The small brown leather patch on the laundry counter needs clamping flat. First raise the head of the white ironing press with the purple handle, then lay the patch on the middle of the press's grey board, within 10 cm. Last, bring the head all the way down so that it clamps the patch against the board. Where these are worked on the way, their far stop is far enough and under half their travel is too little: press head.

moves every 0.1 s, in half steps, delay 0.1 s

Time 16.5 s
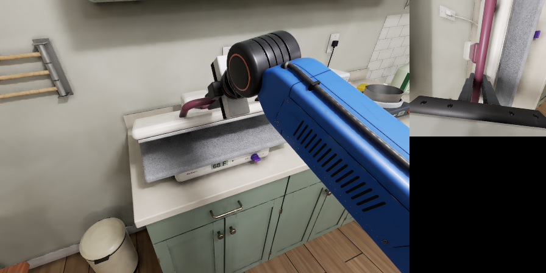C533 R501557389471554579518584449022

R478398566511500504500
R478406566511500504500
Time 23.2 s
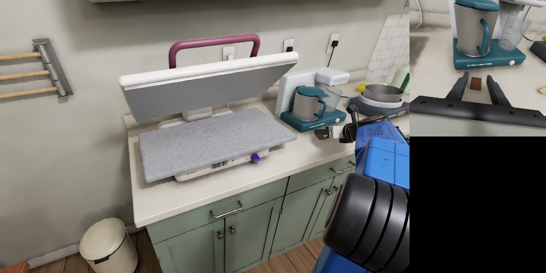C533 R633632445497553585600500503054

hold
hold
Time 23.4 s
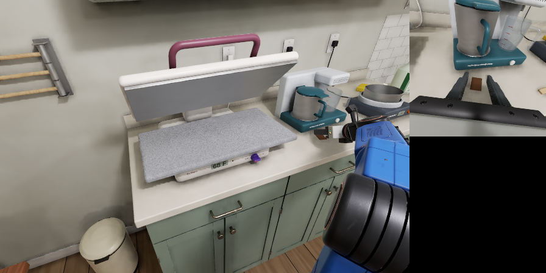C533 R633632445497553585600500503054

hold
R502500499
R502504499
R500506497500502500500
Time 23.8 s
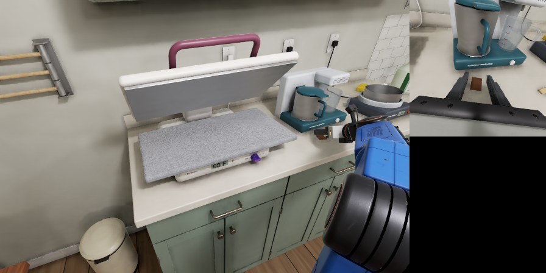C533 R633632445498553585600500503054

R500504497
R500504497
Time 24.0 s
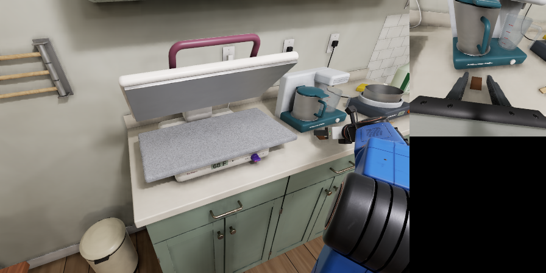C533 R633633445498553585600500502054

R502504499
R502506499
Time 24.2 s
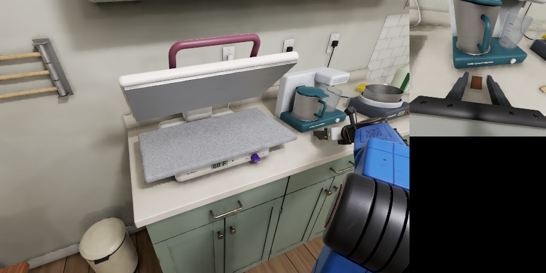C533 R633634445498553585600500502054

R500506497
R500506497
